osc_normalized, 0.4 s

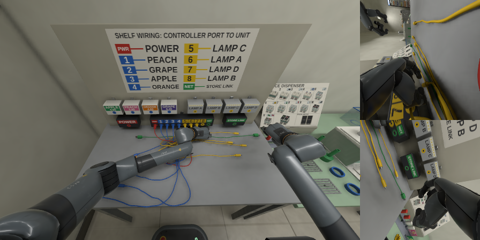R 480 -465 141, 26 -53 -81, 96 22 17, 16, tips 17 24 107, 26 68 109, 6 44 75, -13 41 67. L 621 -155 23, 76 -14 -64, 13 99 -7, 12, tips 17 -27 107, 26 -66 109, 6 -44 75, -13 -40 67. Base. Camera 132 -2 617, 71 -2 -70, -3 -100 0

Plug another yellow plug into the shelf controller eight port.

[0.000, 0.000, 0.000, 0.000, 0.000, 0.000, 0.67, 0.000, 0.000, 0.000, 0.000, 0.000, 0.000, 0.000, 0.000, 0.000, 0.000, 0.000, 0.000, 0.000, 0.009, 0.000, 0.000, 0.000, 0.000, 0.74, -0.001, 0.006, 0.000, 0.000, 0.000, 0.000, 0.000, 0.000, 0.000, 0.000, 0.000, 0.000, 0.000, 0.000, 0.000]
